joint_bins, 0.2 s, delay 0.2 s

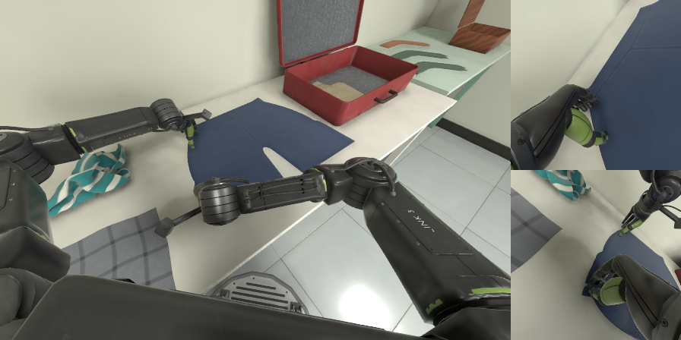R joints 71 -4 -92 111 36 -85 75, 309 177 16, -1 1 -100, 78 63 0, 2, tips 15 41 124, 21 58 125, 4 58 125, -13 54 122, -27 55 109. L joints 80 55 -91 92 -132 60 -113, 589 331 17, 4 1 -100, -96 -29 -4, 57, tips 14 -11 124, 21 -82 126, 4 -83 125, -13 -83 122, -28 -85 110. Torso joints 296. Base. Head 9 52. Camera 96 14 498, 61 9 -78, 15 -99 0

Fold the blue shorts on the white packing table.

128 128 128 128 128 128 128 0 128 128 128 128 128 128 128 128 128 128 128 128 128 128 128 127 127 128 127 128 127 128 151 128 128 128 128 128 128 128 128 128 128 128 128 128 128 128 128 128 128 128 128 128
